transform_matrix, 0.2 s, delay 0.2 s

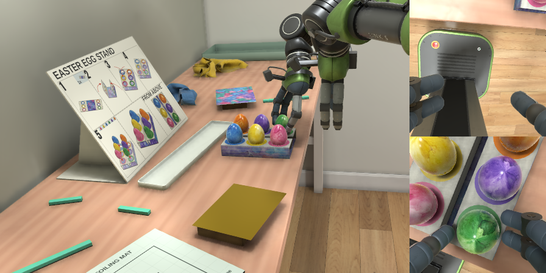R 342 -200 52, 27 15 -95, 49 -87 0, 47, tips 0 -32 145, 12 31 146, -12 32 146. L 208 -26 143, 1 -14 -99, 2 -99 14, 65, tips 0 41 141, 12 -40 142, -12 -41 142. Base. Camera 141 859 462, 34 -86 -37, -94 -33 -9
right matrix: 0.831 0.488 0.266 0.342 0.464 -0.873 0.151 -0.200 0.306 -0.002 -0.952 0.052; gripper: 0.047; thumb: 0.000 -0.032 0.145; index: 0.012 0.031 0.146; middle: -0.012 0.032 0.146
left matrix: 1.000 0.024 0.006 0.208 0.025 -0.990 -0.136 -0.026 0.003 0.136 -0.991 0.143; gripper: 0.065; thumb: 0.000 0.041 0.141; index: 0.012 -0.040 0.142; middle: -0.012 -0.041 0.142
base: 0.000 0.000 0.000

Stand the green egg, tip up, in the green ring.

right matrix: 0.831 0.488 0.266 0.342 0.464 -0.873 0.151 -0.200 0.306 -0.002 -0.952 0.097
left middle: -0.012 -0.040 0.141
